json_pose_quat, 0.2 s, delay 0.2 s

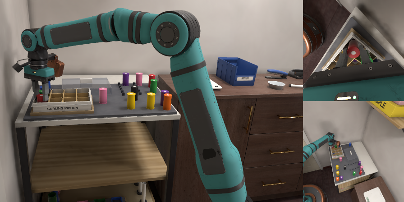R 699 454 76, 0 0 -100, 79 62 0, 34. Camera -419 592 481, 81 -47 -35, -48 -88 6
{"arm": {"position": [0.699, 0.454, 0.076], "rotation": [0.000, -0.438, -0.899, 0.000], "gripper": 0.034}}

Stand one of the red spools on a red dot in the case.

{"arm": {"position": [0.699, 0.454, 0.077], "gripper": 0.050}}
